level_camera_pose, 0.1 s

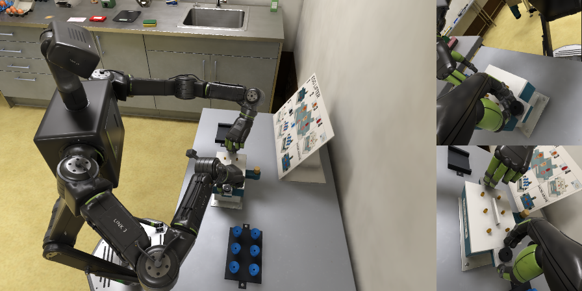R 39 818 622, -1 100 0, 72 1 70, 38, tips 15 20 124, 24 73 125, 7 74 125, -10 40 66, -22 39 60. L 69 818 817, 2 100 -1, 61 0 79, 0, tips 5 -44 120, 23 -62 126, 7 -54 123, -10 -43 56, -22 -41 51. Base. Camera 938, 1 70 71, 100 -1 0
R510704405499600500572501570038t500500500i500500500m500500500r500500500l500500500 L517705454502600499561500579000t500500500i500500500m500500500r500500500l500500500 B500500500

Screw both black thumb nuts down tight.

R510704406499600500572501570038m500501500 L517705455501600500561499579000t512485495i499516495m499508496l501500501
